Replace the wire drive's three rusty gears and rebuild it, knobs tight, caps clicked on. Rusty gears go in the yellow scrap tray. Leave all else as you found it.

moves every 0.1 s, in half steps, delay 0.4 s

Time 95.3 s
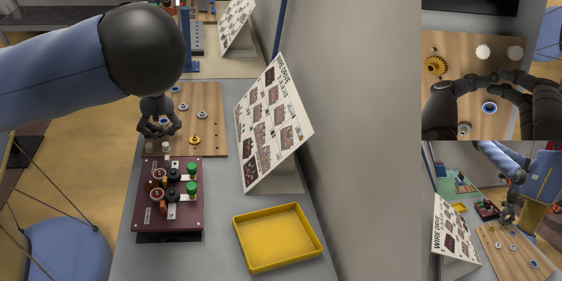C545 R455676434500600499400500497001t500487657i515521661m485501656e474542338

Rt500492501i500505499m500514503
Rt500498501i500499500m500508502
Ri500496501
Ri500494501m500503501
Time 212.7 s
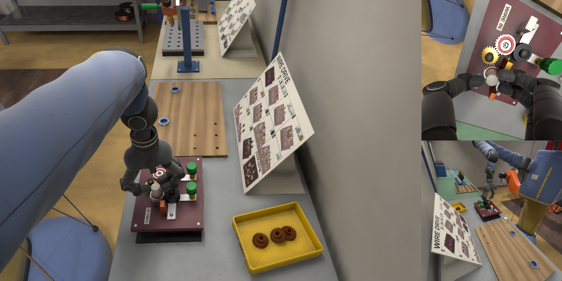C545 R462655362500600500593500536023t500476659i515521659m485523661e451536260

R496496502500460500500e498498496
R496496502500420500500
R498498500500408500500e496496496
R500498500500408500500
R500496500500408500500e498498496
R498496500500408500500
R498496502500408500500e498496498
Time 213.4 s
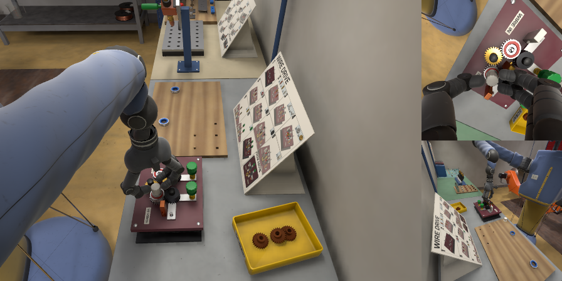C545 R462655362500600500578500562023t500476658i515522660m485522660e451536260

R498498502500408500500
R498498502500408500500e498498498
R498498502500408500500
R500496502500408500500e498496498
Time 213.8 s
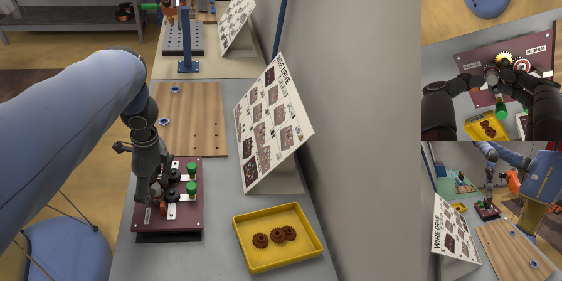C545 R462655362500600500519500598023t500476658i515522660m485522660e451534260

R500496502502408500500
R498496502502408498500e496496496
R498498502500408498500
R498496502500408500500e498496502
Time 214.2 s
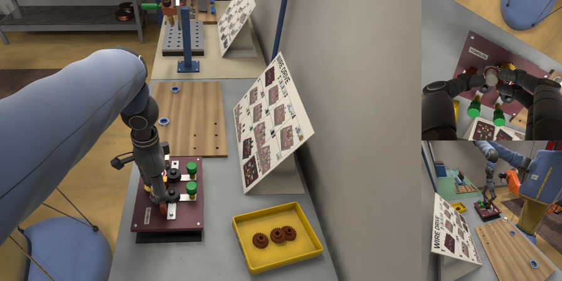C545 R462655362500600500450500587023t500476658i515522660m485522660e450533261

R498498502500408500500
R498496502500408500500e498498498
R496496502500406500500
R496496504502406500500e498498498
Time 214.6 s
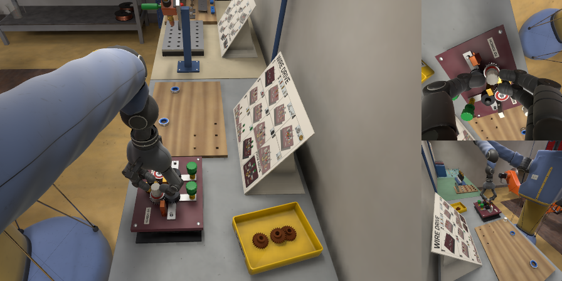C545 R463654362500600500406500533023t500476658i515522660m485522660e450531262

R498498502502408500500
R498498502500408498500e498494498
R496498502500408498500
R496496502500408500500e498498498
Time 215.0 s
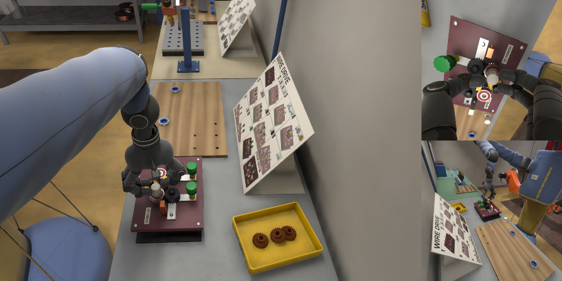C545 R463654362500600500407500463023t500476658i515522660m485522660e450530262

R496496502500408500500
R496496502500408500500e498496498
R496498502500408500500e496492498
R496498502502408500500
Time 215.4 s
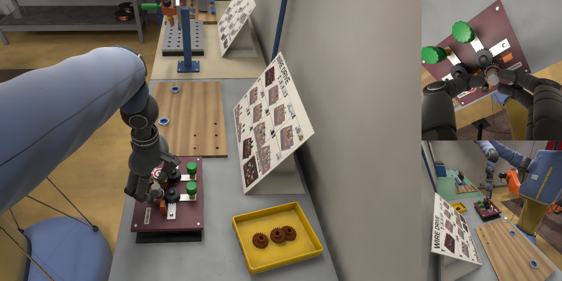C545 R463655362500600500454500411023t500476658i515522660m485522660e450528263

R496496500500408500500e497500494
R498496498500408500500e496492498
R498496500500408500500t500505500i500496500m500495500
R496496502500408500500
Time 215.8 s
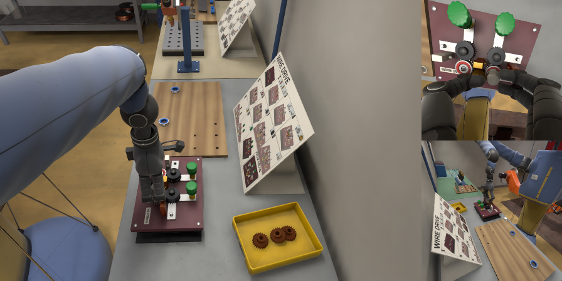C545 R462654363500600500523500403023t500476658i515522660m485522660e449526264

R496498500500410500500i500495500m500495500e498498496
R498498500502440500500t500503500i500495500m500500501
R498498502500476500500t500499500i500499500m500499500
Rt500504497i500497498m500495497
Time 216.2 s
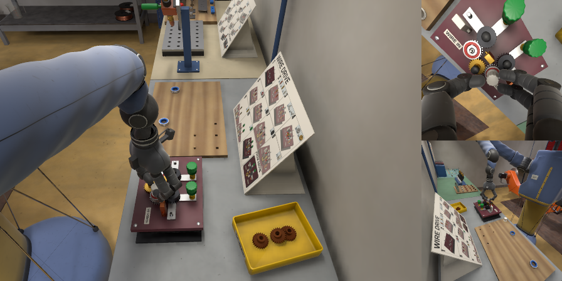C545 R462654362500600500581500441021t500477658i515521660m485521660e448524264

Rt500509494i500494496m500491495
Rt500511494i500493496m500489495
hold
R498498500500516500500t500510495i500495498
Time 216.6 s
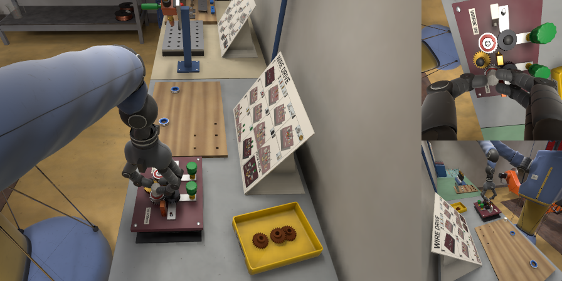C545 R462654362500600500599500483014t500481659i515516660m485519661e448524265

R498498502500552500500t500509496i500496499m500490496e499506492
R498498502500582500500
R498498502500592500500i500495498m500489495e501512490
R498498502500592500500t500510494i500494497m500488494
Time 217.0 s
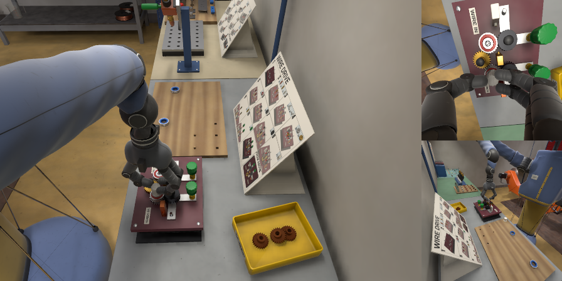C545 R462654362500600500598500481012t500481658i515514658m485519660e448524265

R496498502500592500500t500511494i500493497m500487494e501512492
R496498502500592500500
R496498502500592500500e501512494
R496500502498592500500t500510495m500487494
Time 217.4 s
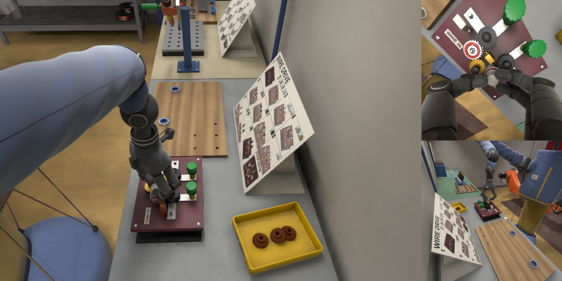C545 R462654362500600500570500429012t500482658i515514659m485519661e448525264

R496500502498592500500m500488494
R494500503500594500500t500509495i500494497e499512492
R494500503500592498500
R494500503500592500500
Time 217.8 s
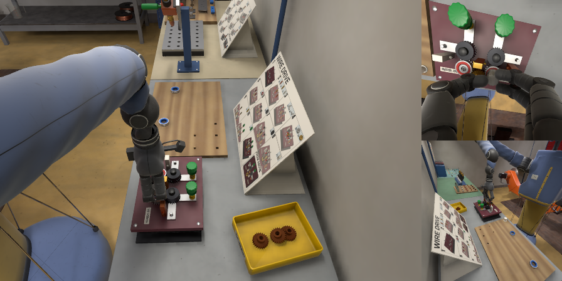C545 R463654362500600500507500400012t500482658i515514659m485519661e449526263

R494500505500592500500t500508496e501512494
R494500505500592500500
R494498505498592500500e504510498
R494498505498592500500
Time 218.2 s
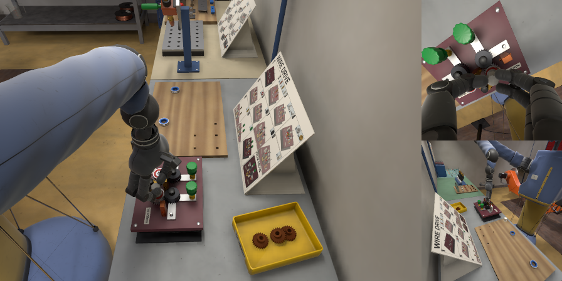C545 R463654362500600500440500420012t500482658i515514659m485519661e449528263

R495500507500592500500e502510496
R495500507500594500500
R497498506500592500500
R497498506500592500500e502510498
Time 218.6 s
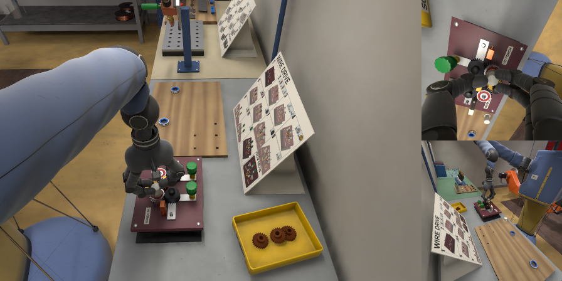C545 R463654361500600500402500479012t500482658i515514659m485519661e449530262

R497500506498592500500
R499500506498592500500e504510498
R499498506500592500500
R499498506500592500500e499510494
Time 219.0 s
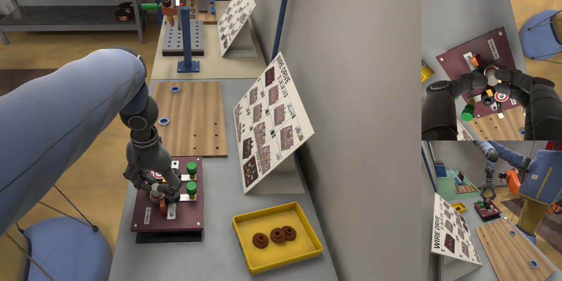C545 R463654361500600500413500548012t500481658i515514659m485518661e450532261

R498500504500592500500
R498498504500592500500e499508494
R498498504500592500500
R498500504500594500500
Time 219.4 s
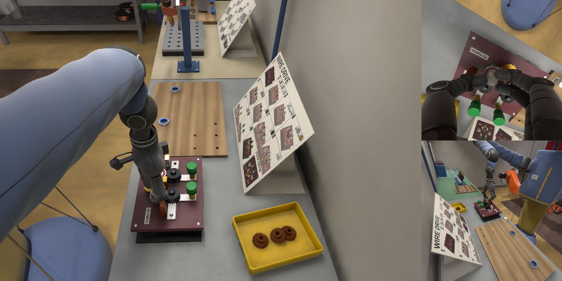C545 R462654361500600500465500594012t500481658i515513659m485518661e450533261

R498500504500592500500e502512496
R498498502500592500500t500505498i500497499m500494497
R498498502500592500500t500501500i500499500m500499500e499510494
R498500502500584500500t500498500i500501500m500501500
